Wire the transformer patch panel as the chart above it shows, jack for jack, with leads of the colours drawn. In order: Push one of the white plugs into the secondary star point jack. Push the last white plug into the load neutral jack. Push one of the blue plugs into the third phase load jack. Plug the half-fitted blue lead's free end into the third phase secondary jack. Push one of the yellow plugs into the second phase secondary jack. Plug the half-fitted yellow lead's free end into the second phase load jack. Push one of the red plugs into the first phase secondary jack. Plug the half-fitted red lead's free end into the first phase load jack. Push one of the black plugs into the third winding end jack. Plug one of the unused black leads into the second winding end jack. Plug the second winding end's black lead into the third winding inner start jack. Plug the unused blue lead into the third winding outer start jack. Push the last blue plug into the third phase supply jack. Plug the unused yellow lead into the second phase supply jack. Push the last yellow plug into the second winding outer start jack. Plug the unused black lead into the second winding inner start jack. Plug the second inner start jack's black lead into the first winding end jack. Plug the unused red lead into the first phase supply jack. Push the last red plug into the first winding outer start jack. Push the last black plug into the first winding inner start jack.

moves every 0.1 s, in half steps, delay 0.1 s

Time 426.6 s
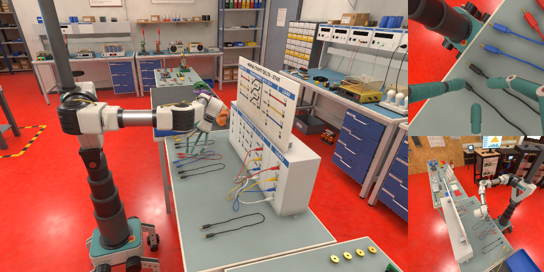C529 R476673526454587481580550533035t500476699i521512700m479512699e471589458

hold
R483520494499500506500t500503500i497498500m503498500
R468542488496502509500t500511497i485492496m514492496
R455564481494502515500t500501500i498499500m501499500
R450574479494502517500t500507498i491495497m509495497
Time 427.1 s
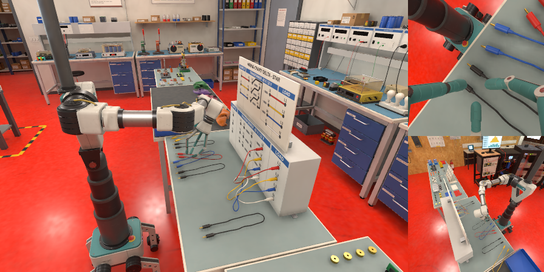C529 R474676525452585480579552532023t500481698i515509699m484509698e471591457

R448578479494502515500t500496502i506503502m495503502
R451576482495502513500
R462568486e493540502
R472562489t500499500
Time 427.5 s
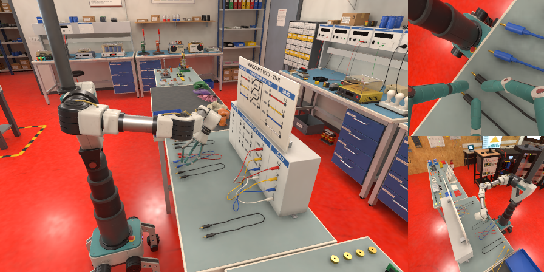C529 R465688521444580478575560529024t500480699i516509699m484509699e470600457

R481552493
R488542497
R492534498
R494526500
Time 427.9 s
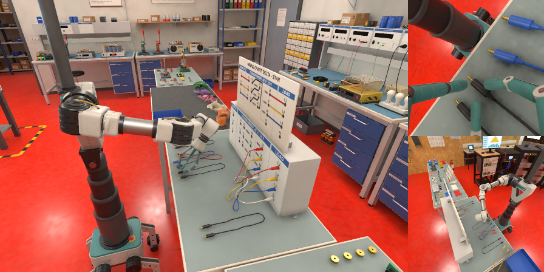C529 R462697519443579478574561529028t500480699i517510700m483510699e469605457

R496516501
hold
Ri501502501
Ri501503501m500503501
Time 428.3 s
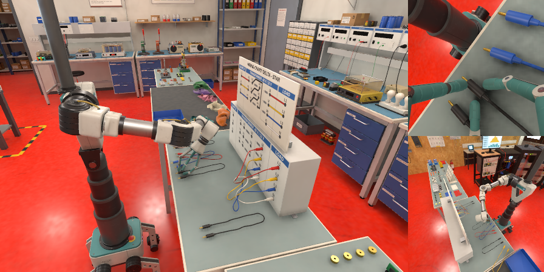C529 R462700519443579478574561529026t500480699i517508699m482508699e469607458

Ri501504501
Ri501505501m500504501
Ri474487489m526488489
Rm526487489
Ri480489491m520490491
Ri482499494m518498494
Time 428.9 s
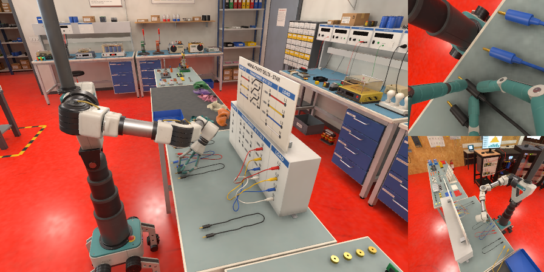C529 R461701519443579478574561529015t500479699i510500696m490500696e468607458

Ri482501494m518500494
Rt500499500
Rt500501500
hold
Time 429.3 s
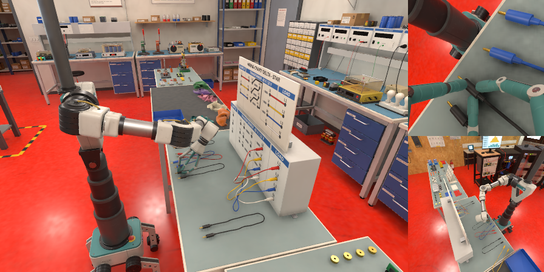C529 R461701519443579478574561529015t500479699i510501696m490501696e468607458

hold
hold
R502478500500498498500
R506456500506494493500
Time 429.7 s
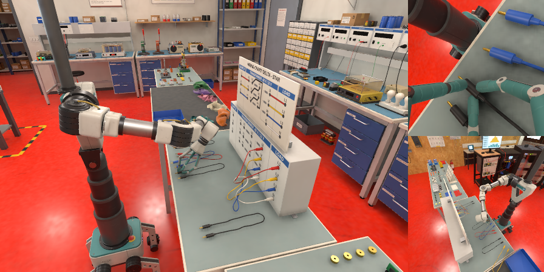C529 R461701519443579478574561529015t500479700i510501696m490501696e468607458

R521430499517482482500
R535418499528470470500e517430440
R557414496538450454500
R571418495546436441500
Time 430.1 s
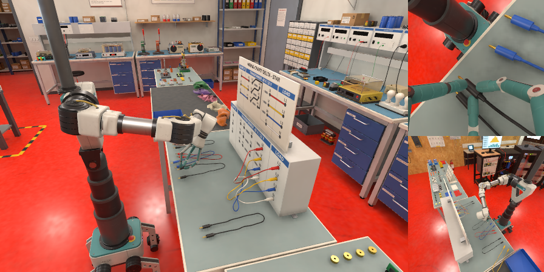C529 R466691519455587481576549543015t500479700i510501696m490501696e470601452

R581430496544420433500
R586440495538410429500
R585450497528400431500e494456426
R585458497516394436500e492464434
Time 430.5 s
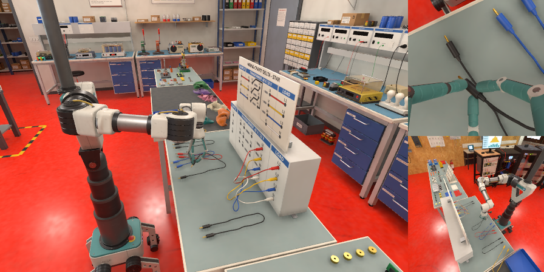C529 R483681518497600492558508581015t500479700i510501696m490501696e471589437

R581466498502388443500e492470449
R579474497490386448500e493476461
R575480498479384453500e494474474
R573484498469384457500e496474483
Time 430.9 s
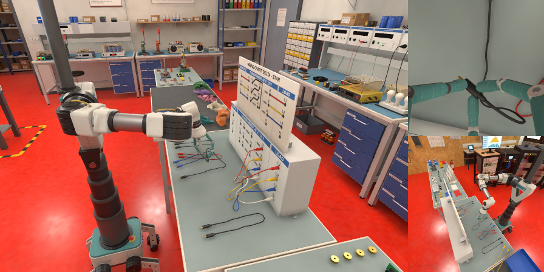C529 R499676518530595503499497600015t500479700i510501696m490501696e470584429

R570488499460384461500e498470493
R568492499453386464500e500468502
R570494501449388467500e498460508
R572496501444390468500e501470511
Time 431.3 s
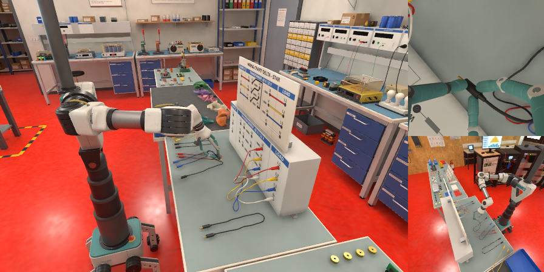C529 R512674518546588509441523577015t500479700i510501696m490501696e470579427

R578498503442394469500e502492509
R584502502442400469500e503514505
R587506505449414473500e503524505
R584508509456430477500e504532509
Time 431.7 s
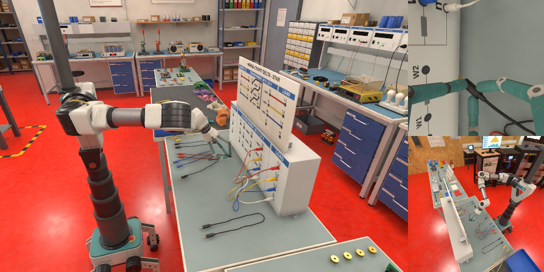C529 R526674519555583511417552521015t500479700i510501696m490501696e470576429

R578508511467450482500e503534511
R567512511477466486500e503532513
R559512511486478490500
R547510510
